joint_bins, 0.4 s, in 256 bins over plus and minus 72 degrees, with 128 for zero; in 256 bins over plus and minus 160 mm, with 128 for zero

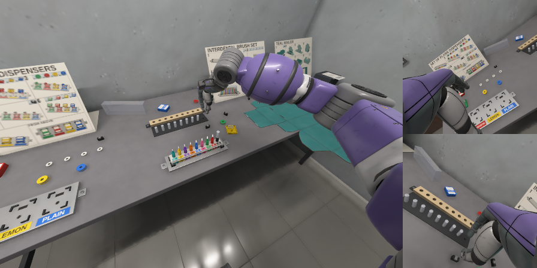R joints 104 56 -66 101 56 -72 44, 609 -254 123, 2 1 -100, 100 -1 2, 14, tips 15 27 124, 15 67 125, 6 44 71, -10 40 66. L joints 122 93 -46 125 96 -95 33, 379 358 323, 0 0 -100, -100 0 0, 96, tips 15 12 123, 21 -106 124, 4 -106 125, -13 -107 122. Torso joints 339. Base. Head -25 45. Camera 184 -35 441, 64 -31 -70, -43 -90 0

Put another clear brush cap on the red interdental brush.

125 108 127 89 126 143 111 37 128 128 128 128 128 128 128 128 130 128 128 128 128 128 128 128 128 128 128 255 128 128 128 128 128 128 128 128 128 128 128 128 128 128 128 128 128 128
